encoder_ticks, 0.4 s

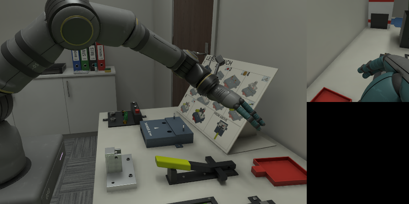R joints 12 47 37 79 89 -65 -15, 672 1 164, 71 0 -71, -1 -100 -2, 81, tips 13 -10 103, 18 89 104, 3 90 105. Torso joints 501. Base. Camera 329 -493 385, 18 93 -31, 98 -19 -1
2183,2581,2469,2947,3063,1313,1880,81,13,-10,103,18,89,104,3,90,105,501,0,0,2048

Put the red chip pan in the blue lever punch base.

2167,2586,2445,2914,3134,1255,1829,81,13,-10,103,18,89,104,3,90,105,501,0,0,2048
